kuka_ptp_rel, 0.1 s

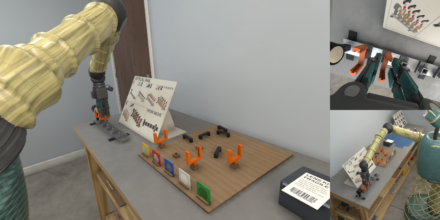R joints 117 -10 49 74 -45 -61 85, 758 264 953, -1 0 -100, -40 -92 0, 30. Torso joints 638. Base. Camera -7 -617 1284, 81 50 -30, 50 -86 -8

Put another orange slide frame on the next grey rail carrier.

PTP_REL {A1 1.30, A2 0.72, A3 0.59, A4 0.59, A5 0.48, A6 -0.91, A7 -0.19}
